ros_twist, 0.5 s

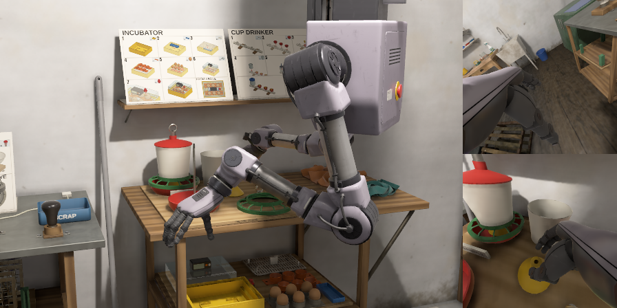R 607 -526 94, 34 36 -87, 72 -69 0, 40, tips 15 20 124, 23 74 125, 5 75 126, -11 40 66, -27 38 60. L 350 226 125, 12 1 -99, -62 -78 -8, 96, tips 15 12 123, 26 -105 124, 5 -106 125, -16 -106 122, -40 -102 103. Base. Camera -378 1418 641, 44 -87 -21, -89 -45 0

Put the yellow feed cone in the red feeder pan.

right_twist: {linear: {x: 0.003, y: 0.003, z: -0.046}, angular: {x: 0.00, y: 0.00, z: 0.00}}
right_gripper: {position: 0.038}
right_thumb: {thumb_x: 0.000, thumb_y: -0.007, thumb_z: 0.000}
right_index: {index_x: 0.000, index_y: 0.000, index_z: 0.000}
right_middle: {middle_x: 0.000, middle_y: 0.000, middle_z: 0.000}
right_ring: {ring_x: 0.000, ring_y: 0.000, ring_z: 0.002}
right_little: {little_x: 0.000, little_y: 0.000, little_z: 0.000}
left_twist: {linear: {x: 0.000, y: 0.000, z: 0.000}, angular: {x: 0.00, y: 0.00, z: 0.00}}
left_gripper: {position: 0.096}
left_thumb: {thumb_x: 0.000, thumb_y: 0.000, thumb_z: 0.000}
left_index: {index_x: 0.000, index_y: 0.000, index_z: 0.000}
left_middle: {middle_x: 0.000, middle_y: 0.000, middle_z: 0.000}
left_ring: {ring_x: 0.000, ring_y: 0.000, ring_z: 0.000}
left_little: {little_x: 0.000, little_y: 0.000, little_z: 0.000}
cmd_vel: {linear: {x: 0.000, y: 0.000}, angular: {z: 0.000}}
